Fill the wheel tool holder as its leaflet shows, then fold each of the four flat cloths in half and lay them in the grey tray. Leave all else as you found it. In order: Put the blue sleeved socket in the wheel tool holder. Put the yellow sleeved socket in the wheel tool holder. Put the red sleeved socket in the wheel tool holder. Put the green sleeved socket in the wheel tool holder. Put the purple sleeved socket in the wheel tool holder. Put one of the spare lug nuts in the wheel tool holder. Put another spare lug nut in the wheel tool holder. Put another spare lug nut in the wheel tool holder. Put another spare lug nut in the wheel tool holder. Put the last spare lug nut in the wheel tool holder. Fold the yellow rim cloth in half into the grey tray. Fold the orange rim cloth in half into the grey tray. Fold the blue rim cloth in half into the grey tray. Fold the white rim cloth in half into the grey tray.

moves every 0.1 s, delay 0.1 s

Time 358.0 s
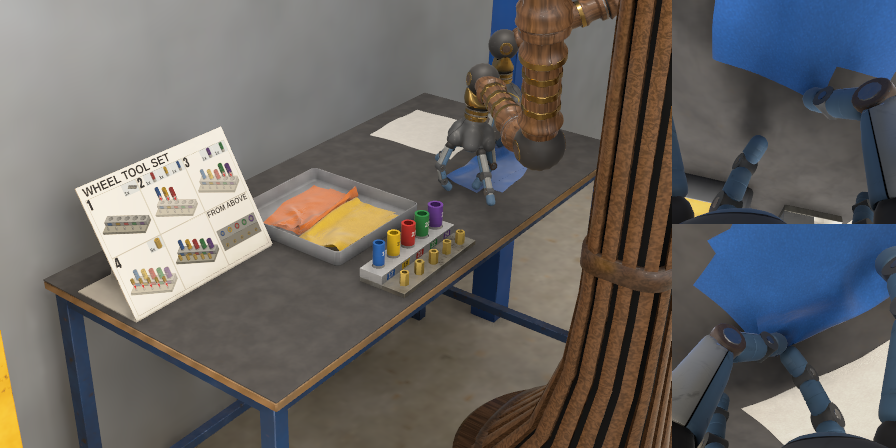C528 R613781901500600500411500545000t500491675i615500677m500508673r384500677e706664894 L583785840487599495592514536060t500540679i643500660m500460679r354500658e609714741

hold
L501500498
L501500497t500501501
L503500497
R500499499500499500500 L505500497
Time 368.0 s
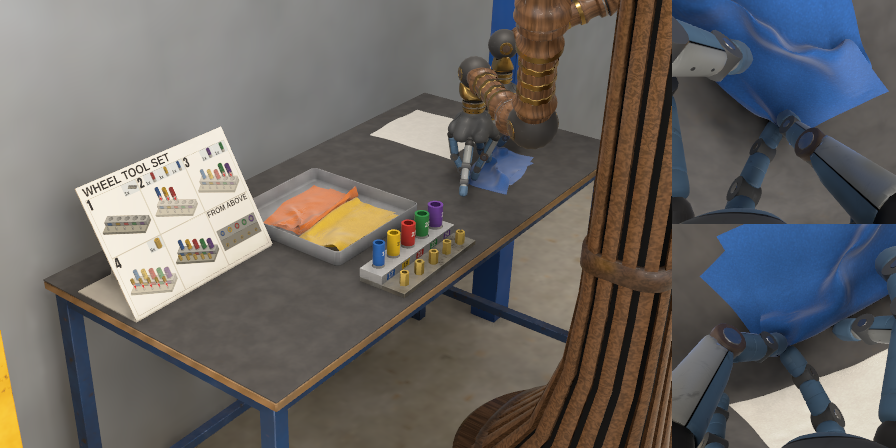C528 R613781901500600499405500533000t500491675i615500677m500508673r384500677e704662896 L592786858504600499596495472000t500503681i633500668m500486682r364500665e608708756

Li494500504r508500505
Lt500482490i497500502m500528483r508500505
Lt500474484i500500499m500538473r508500505
Lt500471481i499500500m500543468r509500505
L502503497t500471481i497500502r508500504
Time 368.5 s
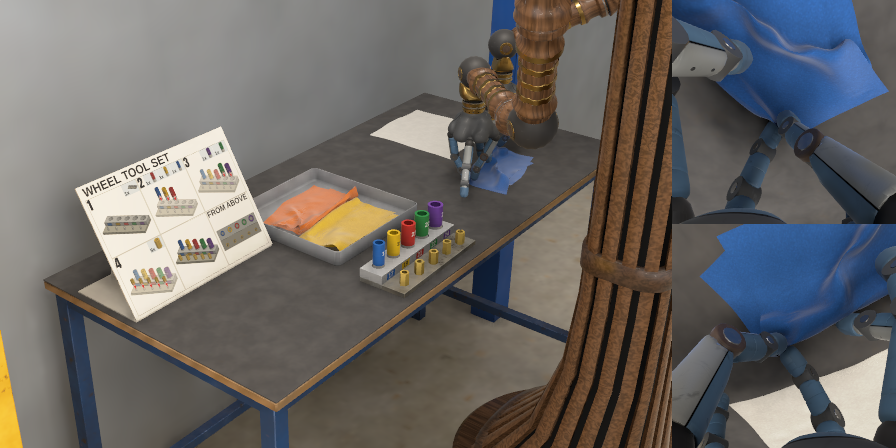C528 R613781901500600499405500533000t500491675i615500677m500508673r384500677e704662896 L592786858504600499596495472000t500503680i629500671m500486682r376500673e608708756

L502501497t500471481i493500504r506500503
L502499497r504500502
L501496498500501500500i497500501
L501492498i497500501
L501489498500501501500i496500502
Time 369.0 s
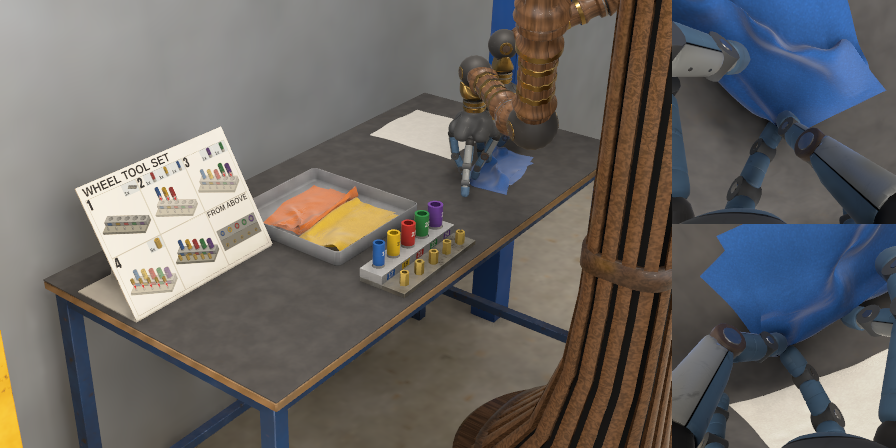C528 R613781901500600499405500533000t500491675i615500677m500508673r384500677e705662896 L592785858504600499596495471000t500502680i622500674m500487682r384500677e608709756

R501498498 L501489498i495500502
R502496498501500500500 L501490498i496500502
R503493497 L501490498501501501500i497500501
R503491496500501500500 L501489497
R504489497500502500500 L501489497
